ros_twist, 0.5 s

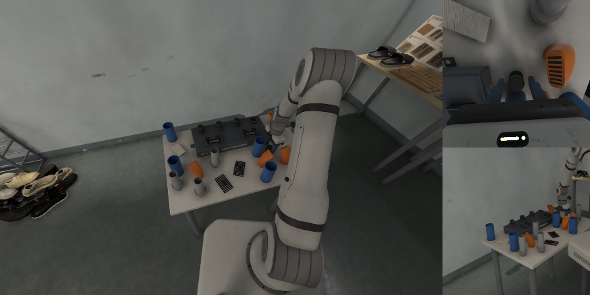R 577 -72 38, -1 1 -100, -93 -37 1, 52. Base. Camera -1 155 753, 62 4 -79, 6 -100 0

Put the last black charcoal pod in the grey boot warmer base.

twist: {linear: {x: -0.001, y: 0.000, z: -0.008}, angular: {x: 0.00, y: -0.01, z: -0.01}}
gripper: {position: 0.024}
cmd_vel: {linear: {x: 0.000, y: 0.000}, angular: {z: 0.000}}
